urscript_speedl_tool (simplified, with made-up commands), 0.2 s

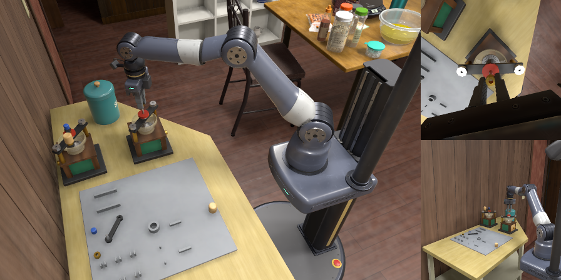R -250 754 929, -1 100 0, 16 0 99, 18. Base. Camera 977, 0 71 70, 100 1 0

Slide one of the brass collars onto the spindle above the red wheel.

speedl(in_tool([0.002, 0.001, 0.002, 0.00, 0.00, 0.00]), a=5)
rq_move(255)
set_base([0.000, 0.000, 0.00])
